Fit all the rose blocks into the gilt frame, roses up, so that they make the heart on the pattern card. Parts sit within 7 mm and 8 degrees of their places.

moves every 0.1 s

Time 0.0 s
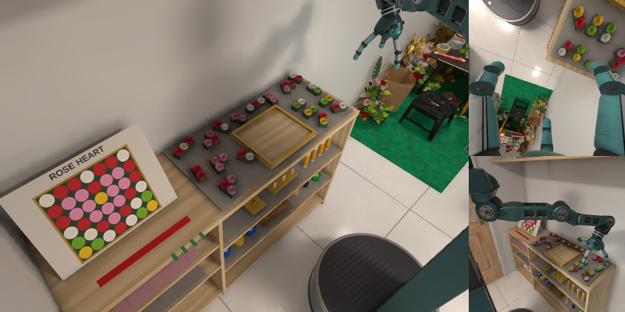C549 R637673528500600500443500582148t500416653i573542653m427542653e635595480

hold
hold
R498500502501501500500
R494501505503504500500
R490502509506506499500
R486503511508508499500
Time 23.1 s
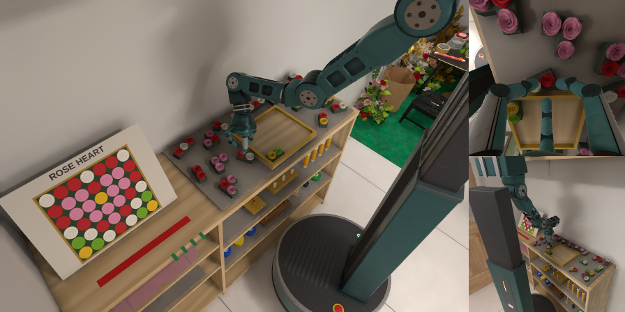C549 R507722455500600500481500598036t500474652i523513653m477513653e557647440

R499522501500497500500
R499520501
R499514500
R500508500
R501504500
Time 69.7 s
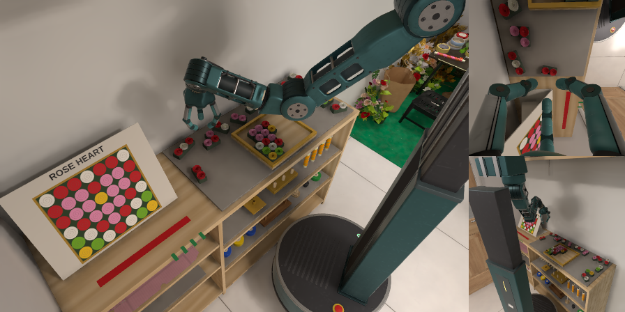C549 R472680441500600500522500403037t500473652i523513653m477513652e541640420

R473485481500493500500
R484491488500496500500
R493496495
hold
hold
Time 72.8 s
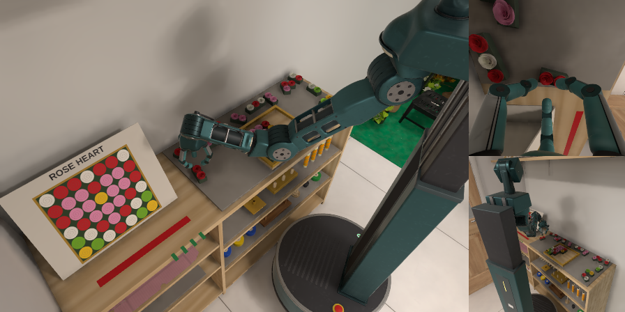C549 R466721437500600501527501404037t500473652i523513653m477513652e535679418

hold
hold
R500510501499501500500
R500518502
R500522502500501500500
R500521501
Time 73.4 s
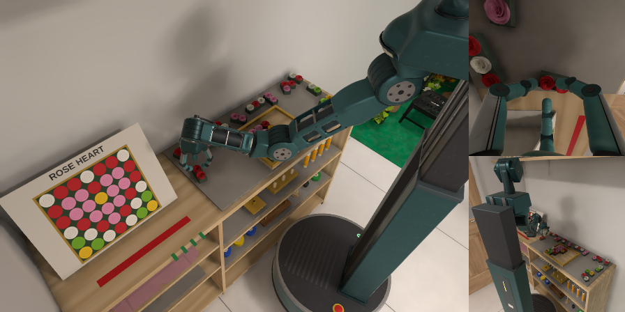C549 R466727437500600500526500404037t500473652i523513653m477513652e535679418

R500516500
R500509500
R500504500
hold
hold
Rt500505500i495497500m504498500
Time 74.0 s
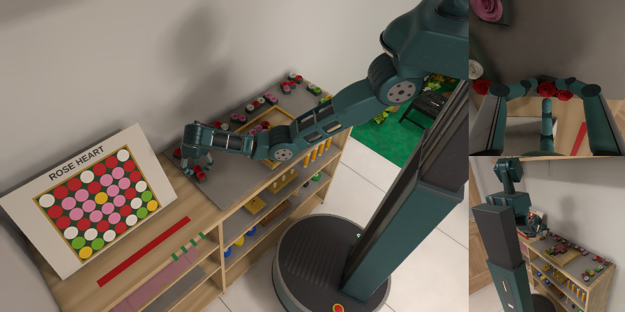C549 R466731437500600500526500403036t500473652i522513652m477513652e536680418

hold
Rt500505500m504498500
Rt500505500i495497500m501500500
Rt500503499i496498498m504497498
Rt500509496i488493494m512493494
Rt500514492i481489489m520489489
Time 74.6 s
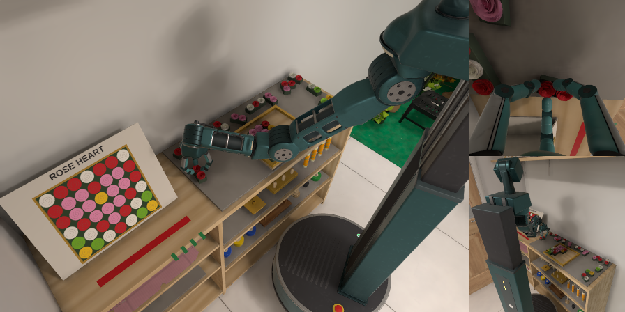C549 R466732437500600500526500403027t500479652i518510652m480512652e536680418

Rt500515492i480489488m521488488
Rm520488489
R500502500i481489489
R500499500
R500495500t500514494
R500487500
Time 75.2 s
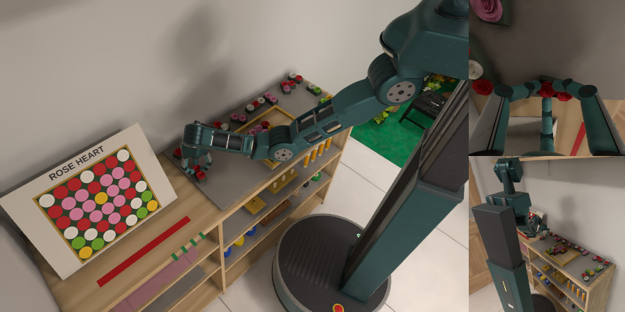C549 R466731437500600500526500403025t500480651i517510651m481511652e536680418

R500477500
R502471502
R507471506500499500500
R515476513500497500500
R525483521500495500500
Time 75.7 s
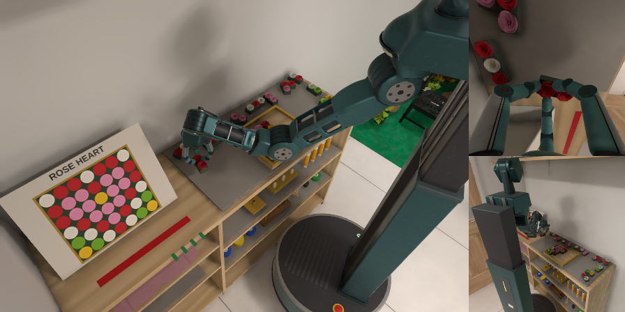C549 R469718440500600500528500404025t500480652i517510651m481511652e537680419

R534489528499494500500
R542493534499493499500
R545496537500493499500
R546499538500493499500
R547502538500494500500
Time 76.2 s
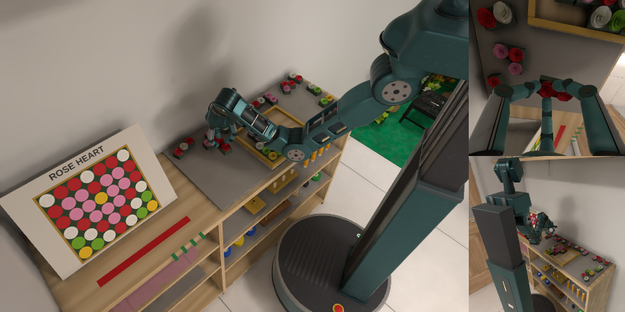C549 R490714457500600499539500408025t500480652i517510651m481511652e551691427

R546505538500494500500
R543507535500495499500
R537507531501496499500
R528505523i481490490
R519504515500499500500
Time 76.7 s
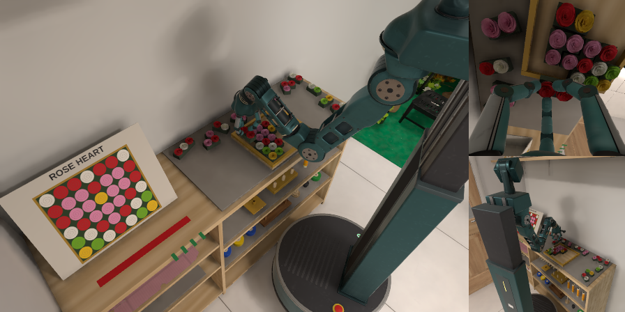C549 R510717474500600500547500412025t500480652i517510651m481511652e566698433

R510502508
hold
hold
hold
Ri481490490
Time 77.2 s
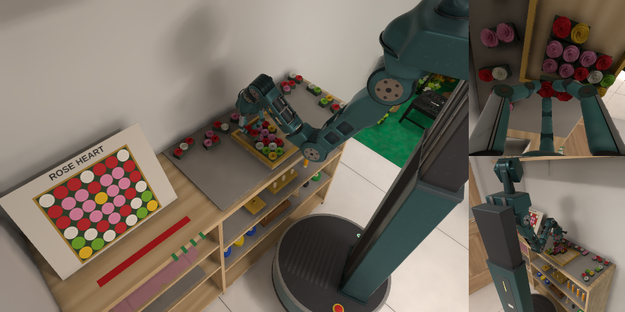C549 R513718476500600500547500412025t500480652i517510652m481511652e568698433

R500500500i481490490
Ri481490490
Ri481490490
Ri481490490
R499502500i481491490
R497504500500501500500i481491490
R496508500i480491490
R497511500i480491490
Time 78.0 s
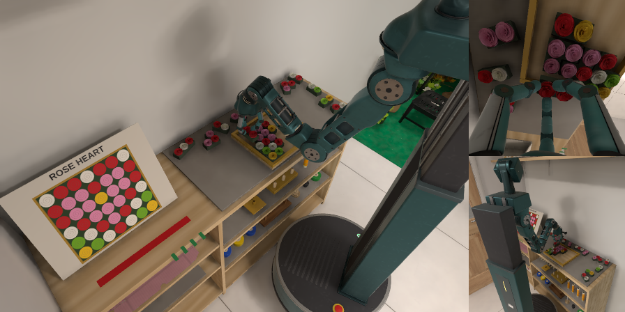C549 R512720476500600500546500411025t500480652i517510652m481511652e568698433

R501512500i480491490
R504510500t500514493i480491489
R504510500i480491489
R502510499i480491489
R500510499i480491490
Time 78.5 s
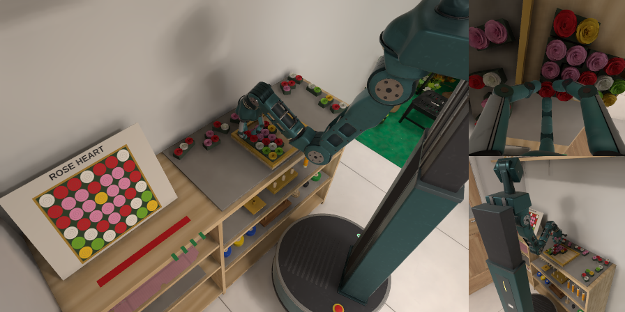C549 R513725476500600500546500411025t500480651i517510652m481511652e571700431

R500510500i480491490
R500508500i480491490
R500505500i480491490
R499502500i480491490
Ri480491490
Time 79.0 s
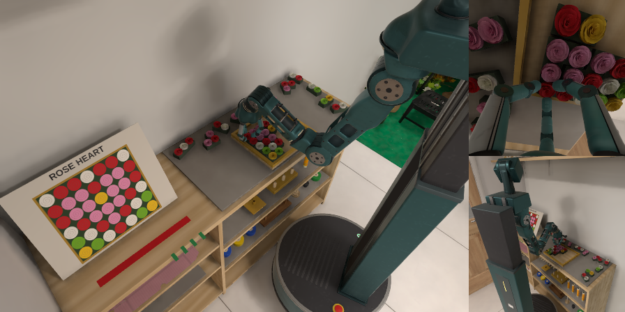C549 R513729476500600500546500411025t500480651i517510652m481511652e572700431

Ri480491490
Ri480491490
Ri480491490
R500500501t500507497i490495495m511494495
R500499501t500499500i499500500m501500500
Ri501500500m499500500
R500499500t500499500i501501500m499501500
Rt500499500i502501500m499501500
Rt500498500
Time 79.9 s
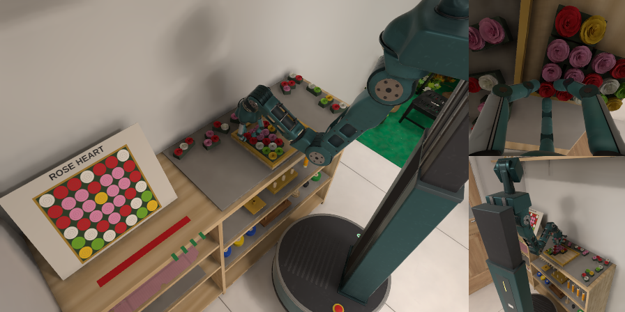C549 R513728476500600500546500411030t500477652i519511652m479512652e572700431

R500496500
R500490500
R497484499i502501500
R492482497t500499500
R482481495500499500500i502501500m499500500
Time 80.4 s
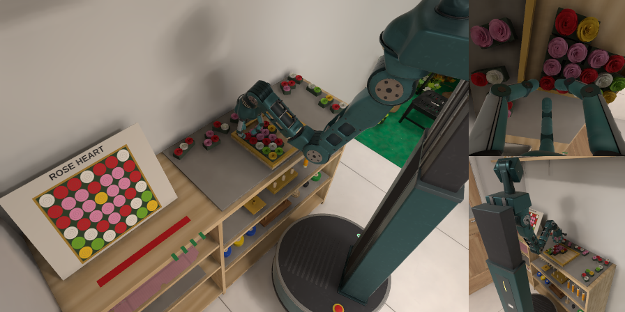C549 R511723476500600500546500411033t500476652i521512652m478513652e569699432

R471481492500498500500t500498500
R460482489500498500500
R451484486500498500500
R446486485500498500500
R444486484
